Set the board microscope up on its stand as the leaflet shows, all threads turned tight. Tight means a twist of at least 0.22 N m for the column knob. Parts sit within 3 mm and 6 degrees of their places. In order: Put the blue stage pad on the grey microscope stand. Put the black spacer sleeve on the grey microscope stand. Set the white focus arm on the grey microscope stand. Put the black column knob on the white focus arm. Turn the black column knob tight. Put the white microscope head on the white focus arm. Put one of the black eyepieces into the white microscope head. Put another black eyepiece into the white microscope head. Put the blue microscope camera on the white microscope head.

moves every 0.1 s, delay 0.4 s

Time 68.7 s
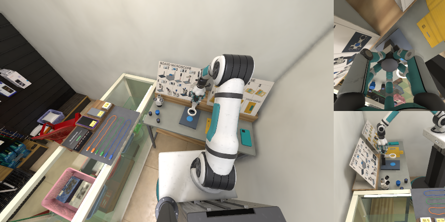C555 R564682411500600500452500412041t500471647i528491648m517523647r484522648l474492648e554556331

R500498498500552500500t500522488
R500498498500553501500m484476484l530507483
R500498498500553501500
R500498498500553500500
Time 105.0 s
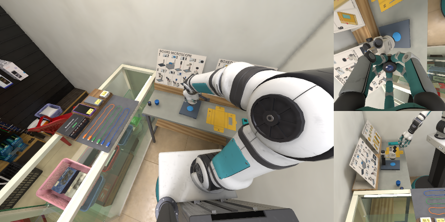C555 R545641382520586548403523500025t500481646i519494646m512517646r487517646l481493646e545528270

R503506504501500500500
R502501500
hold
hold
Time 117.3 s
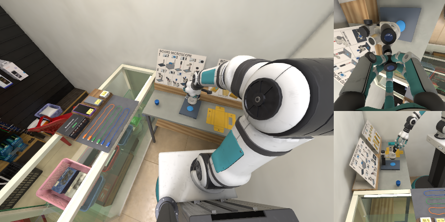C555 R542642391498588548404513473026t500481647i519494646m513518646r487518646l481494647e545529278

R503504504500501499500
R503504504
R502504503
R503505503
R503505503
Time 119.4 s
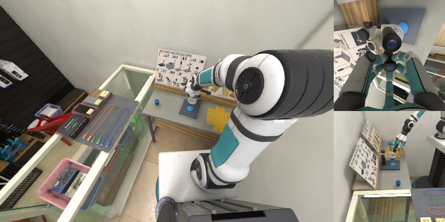C555 R544648396500588548404514474031t500479647i521494646m514520647r486520646l479494647e545530286

R497467498499499500500i506498500m503505500r496506500l493498500
R493472501i503499500m501501500r499502500
R484488506496498499500m499499500r501499500
R475505510494496498500
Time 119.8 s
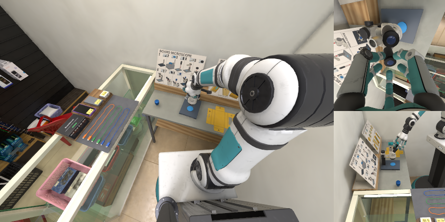C555 R543643393500588548404514474047t500470647i528491646m519526646r481526646l472491647e545529280

R467519514492494498500
R461525516491493497500
R459528517491493497500
R458529516491493498500
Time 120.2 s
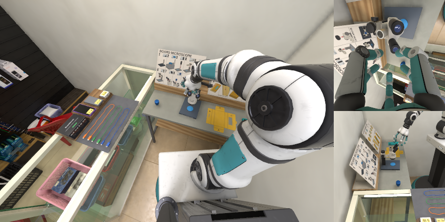C555 R538632394500589546405514472059t500464647i534489647m522530647r478531646l466489647e545529276

R458529515490493499500
R458528516491493499500
R459528516491493499500
R459528515491493499500
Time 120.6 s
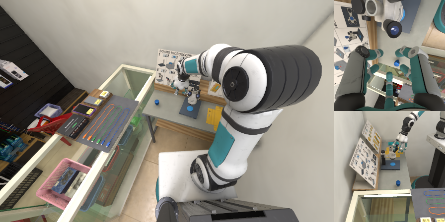C555 R522642400501594534409514461057t500464647i534489647m521529646r478530647l465489647e540532293

R459528516491492500500
R460528516491492500500
R463531514492493500500
R468535512493495500500
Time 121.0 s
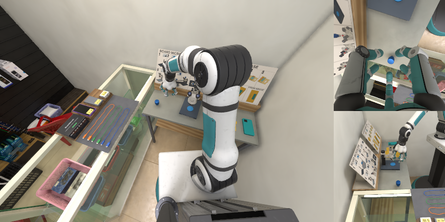C555 R504656407501598519414510450057t500464647i534489647m521529646r479530647l465489647e531542311

R478539508495496501500
R488539504
R495531501499499501500
R499520500
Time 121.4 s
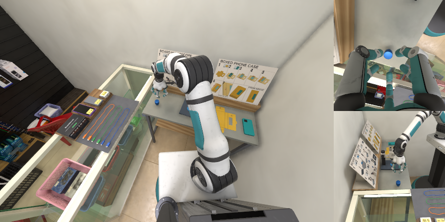C555 R486669414501600505420504440057t500464647i534489647m521529646r479530647l465489647e521558327

R501509500
R501502499
hold
hold
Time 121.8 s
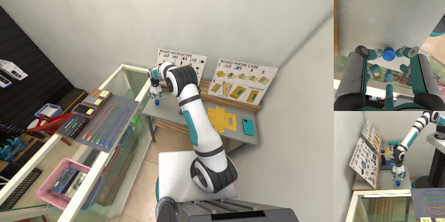C555 R479685416500600500422500437057t500464647i534489647m521529646r479530647l465489647e515571335

R501504500501500500500
R501510500
R501516500
R501518500
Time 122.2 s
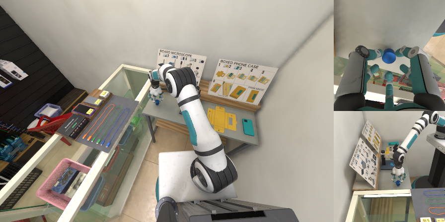C555 R479688416500600500422500437057t500464647i534489647m521529646r479530647l465489647e515572336

R502517499
R501511499
R501505498
hold
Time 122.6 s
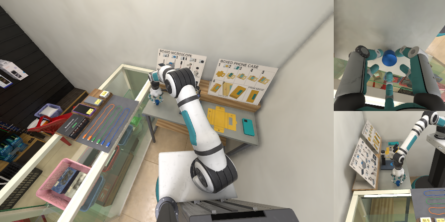C555 R479692417500600500423500437057t500464647i534489647m521529646r479530647l465489647e514575337

hold
hold
Rt500502500i498501500m499499500r501498500l502501500
Rt500505500i495502500m497496500r503496500l505502500
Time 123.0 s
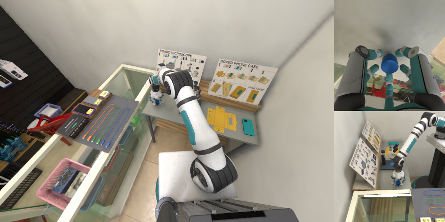C555 R479698416500600500423500437057t500464647i534489647m521529646r479530647l465489647e514578339

Rt500505500r503496500
Rt500505500i495502500m497496500r503496500l505501500
Rt500505500i495501500m497496500r503496500l505501500
Rt500505500i495501500m497496500r503496500l505501500
Rt500505500i495501500m497496500r503496500l505502500
Rt500505500i495502500m497496500r503496500l505502500
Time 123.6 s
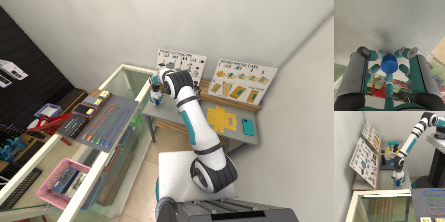C555 R479698416500600500423500437050t500467647i531490647m519527647r481527647l469490647e514578339

Rt500501500i499501500m500499500r501499500l501501500
Rt500508496i488504494m493490494r507490494l512504494
R501500499t500516491i478507487m486481487r514481487l523507487
R501498499t500522488i471509481m482475482r518475481l530509481
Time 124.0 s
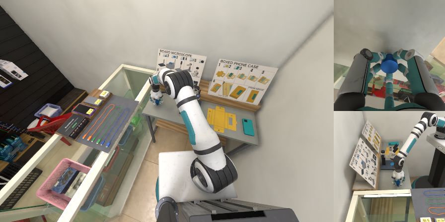C555 R479698416500600500423500437040t500473647i526491647m516523647r483523647l474491647e514578339

R501490499i472509482m483477483l528509482
R501480499t500520489r517476483
R502467499i473509483
R505457499
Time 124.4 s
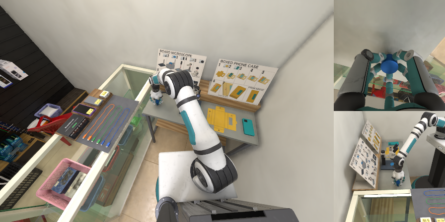C555 R479698416500600500423500437036t500475646i524492646m515521646r485521646l476492646e514578339

R517454497500501500500
R529457496
R538462495500502500500
R543467494
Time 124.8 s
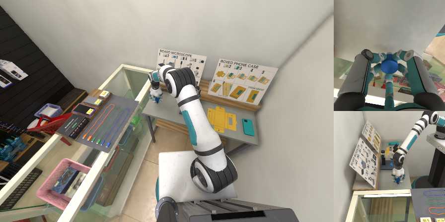C555 R479688416500600501423500437035t500475646i524492646m515521646r485521646l476492646e515573337

R545468493499502500500
R545468494499502500500
R544468494500502499500
R544468493500502499500
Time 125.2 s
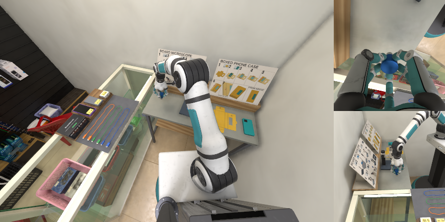C555 R492671415500600501421500439035t500475646i524492646m515521646r485521646l476492646e522561330

R545468493500502500500
R545469494500502500500
R545469494
R544468494500502499500
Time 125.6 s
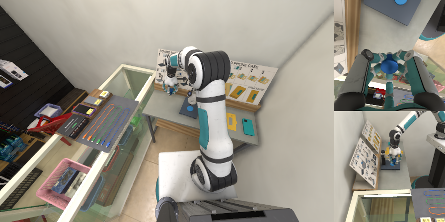C555 R511657412500600501419501441035t500475646i524492646m515521646r485521646l476492646e531551323

R544468493
R544469493499502500500
R543471494499502500500
R539476495500502500500
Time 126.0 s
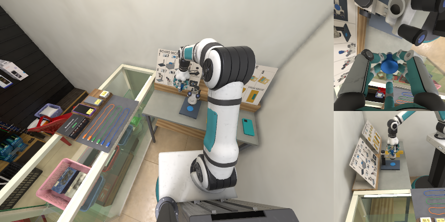C555 R530644410500600501418500443035t500475646i524492646m515521646r485521646l476492646e540544316

R531489496
R522504496500501499500
R512514498
R505515499
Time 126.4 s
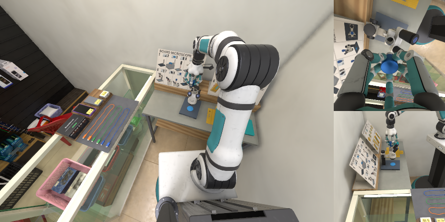C555 R548631408500600501416500446035t500475646i524492646m515521646r485521646l476492646e546540310

R501509498
R500502498
hold
hold
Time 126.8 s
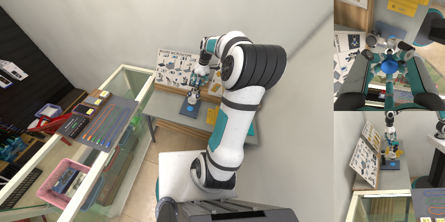C555 R556634407500600501416501447035t500475646i524492646m515521646r485521646l476492646e549539309

R501502500
R501506500500500499500
R501507499
R500506499
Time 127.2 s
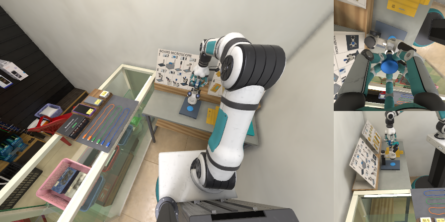C555 R556635407500600501415501447035t500475646i524492646m515521646r485521646l476492646e549540310

R500506499i472508483r517477484
R501506498
R501506499
R501507499
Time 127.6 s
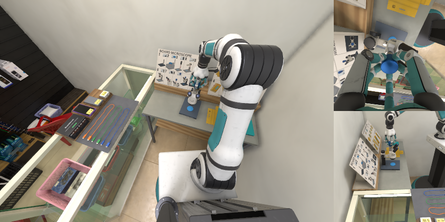C555 R556638407501600501415501447035t500475646i524492646m515521646r485521646l476492646e549540311

R501507499
R501505499
R501502499
hold
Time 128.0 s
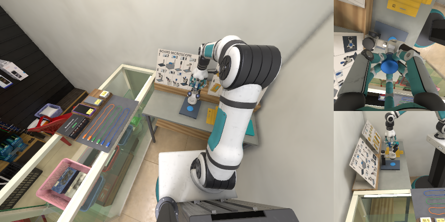C555 R556641407501600501416501447035t500475646i524492646m515521646r485521646l476492646e549541312

hold
R501500499t500510495i485504493m491488493r509488493l515505493
Rt500499500i499500500m500499500r500499500l501500500
Ri501500500m500501500r500501500l499500500
hold
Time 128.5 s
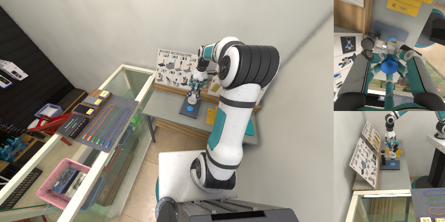C555 R556643407501600501416501447035t500475646i524492646m515521646r485521646l476492646e549541313

Rt500500499m500500499r500500499
R501499499t500499500i500500499m500500499r499500500l499500500
R500493499t500495500i505498500m503503500r497503500l495498500
R500485498t500490500i510497500m506508500r494508500l491497500
R501475497t500488500i512496500m508510501r493510500l489496500
R502470493t500488500i512496500m508511501r493510500l489496500
R503475484t500489500i511496500m507510500r493510500l489496500
R505483473t500489500i511496500m507510500r493509500l489496500
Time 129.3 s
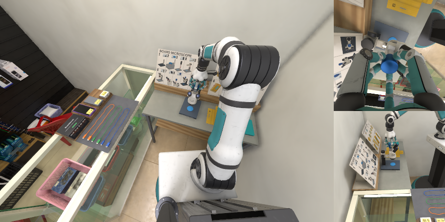C555 R556642407501600500415501447041t500472646i527491646m517523646r483524646l473491647e549541312

R506488462t500492500i508497500l491497500
R507490456m503504500
R507491456
R507493461
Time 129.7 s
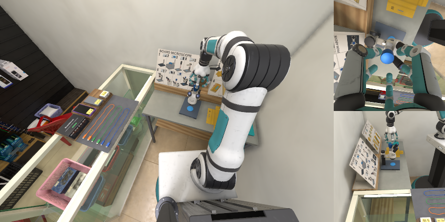C555 R556632404501600501416502447070t500457646i540487646m525535647r475535646l460487647e549538306

R505495472
R503496482
R502498491
hold
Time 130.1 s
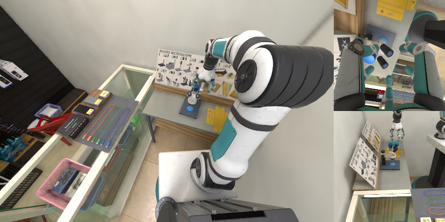C555 R559627387501600501415502447085t500450646i548484646m530541646r470541646l452484647e548531290

hold
hold
R501499499
hold
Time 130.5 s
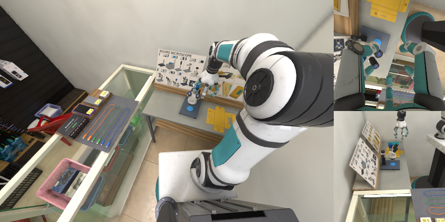C555 R560626378501600501415502447085t500450646i548484646m530541646r470541646l452484647e548530282

hold
hold
hold
hold
